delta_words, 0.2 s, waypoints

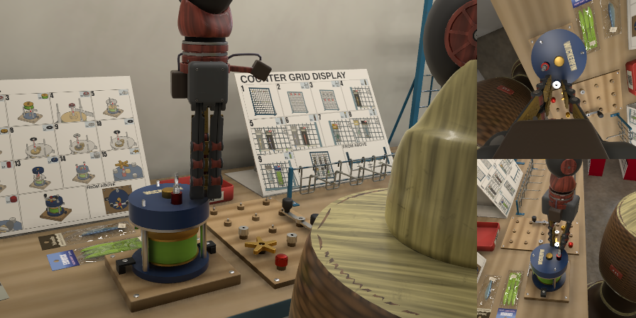R -46 231 678, 0 100 0, -20 -1 98, 22. Camera 385, 1 28 96, 100 -2 0

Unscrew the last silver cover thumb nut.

R right 0 cw 29
